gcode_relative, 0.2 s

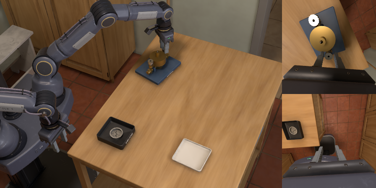R 364 -128 238, 0 0 -100, 0 -100 0, 40. L 418 633 99, 0 0 -100, -78 62 0, 34. Base. Camera 1070 -698 1408, -35 57 -74, 89 46 -6

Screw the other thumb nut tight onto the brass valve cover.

T2 G91 G1 X-0.4 Y0.2 Z0.4 A-0.2 B0.1 C8.0 S0.0
